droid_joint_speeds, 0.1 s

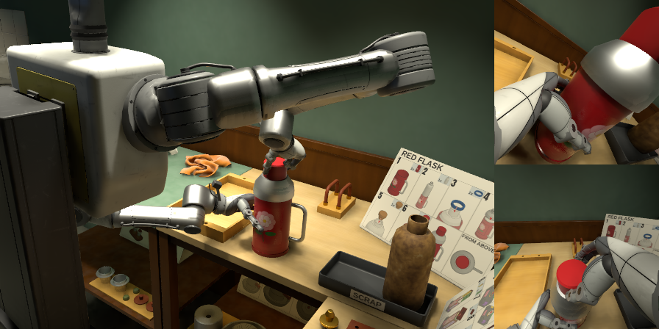R joints 91 58 -100 128 -149 57 -39, 548 -85 274, 14 52 -84, 97 -26 0, 59, tips 12 13 134, 26 88 135, 7 87 135, -11 47 60. L joints 6 13 -47 94 -19 -16 111, 549 -73 101, 19 -92 -34, -98 -20 0, 104, tips 9 11 132, 25 -111 134, 7 -111 136, -11 -110 132. Torso joints 850. Base. Camera -387 -760 752, 71 59 -38, 65 -76 3

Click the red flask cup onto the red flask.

[-0.04, -0.02, 0.00, -0.03, -0.04, -0.01, 0.00, 0.58, 0.000, 0.000, 0.000, 0.000, 0.000, 0.000, 0.000, 0.000, 0.000, 0.000, 0.000, 0.000, 0.01, 0.00, 0.00, -0.01, 0.01, 0.00, 0.00, 0.12, 0.000, 0.000, 0.000, 0.000, 0.000, 0.000, 0.000, 0.000, 0.000, 0.000, 0.000, 0.000, -0.001, 0.000, 0.000, 0.00]
